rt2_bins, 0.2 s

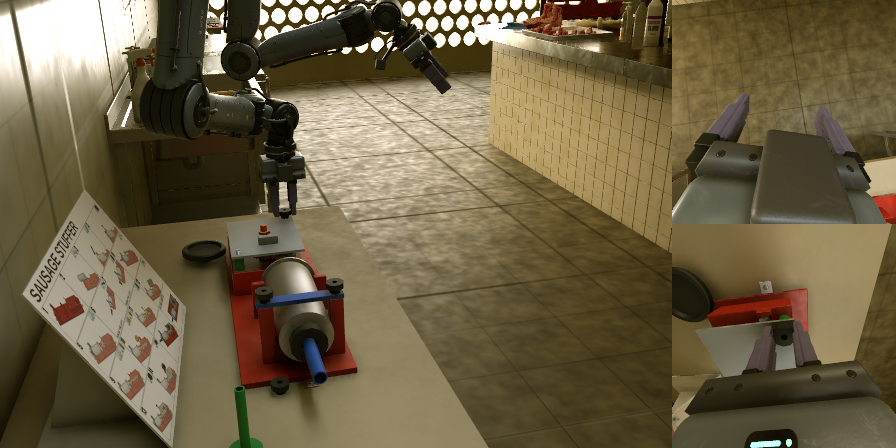R 100 8 120, 0 0 -100, 95 31 0, 27. L 466 275 347, 64 6 -77, -3 -99 -10, 94. Base. Camera 320 -1405 643, -7 93 -37, 100 6 -4

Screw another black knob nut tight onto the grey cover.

0 128 128 129 128 128 43 150 128 128 128 128 128 128 0 128 128 128
